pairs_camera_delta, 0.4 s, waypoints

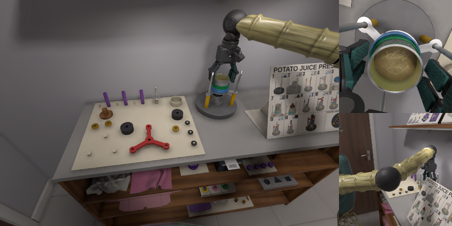R 245 -162 730, 0 76 65, -99 8 -9, 84. Base. Head -3 41. Camera 526, 0 -75 -66

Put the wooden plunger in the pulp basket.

position x=+1 y=-17 z=-15 rotation rx=+0.1 ry=+0.1 rz=+0.0 grip=+1 | base forward=+0 left=+0 turn_left=+0.0
